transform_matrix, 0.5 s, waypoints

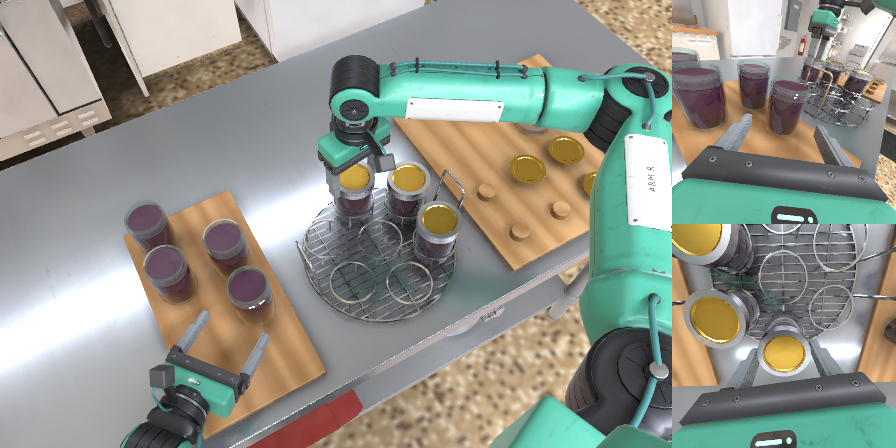R 551 -398 107, 0 1 -100, 19 98 1, 72. L 526 -79 67, 33 -91 -24, -94 -34 0, 92. Base. Camera 194 31 882, 35 -38 -86, -75 -66 -2
right matrix: -0.981 0.194 -0.002 0.551 0.194 0.981 0.008 -0.398 0.003 0.007 -1.000 0.107; gripper: 0.072
left matrix: 0.079 -0.940 0.332 0.526 -0.226 -0.341 -0.912 -0.079 0.971 -0.003 -0.240 0.067; gripper: 0.092
base: 0.000 0.000 0.000

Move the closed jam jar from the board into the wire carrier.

right matrix: -0.981 0.194 0.000 0.551 0.194 0.981 0.006 -0.399 0.001 0.005 -1.000 0.103; gripper: 0.084
left matrix: 0.078 -0.941 0.328 0.526 -0.225 -0.337 -0.914 -0.078 0.971 -0.003 -0.238 0.067
base: 0.000 0.000 -0.001
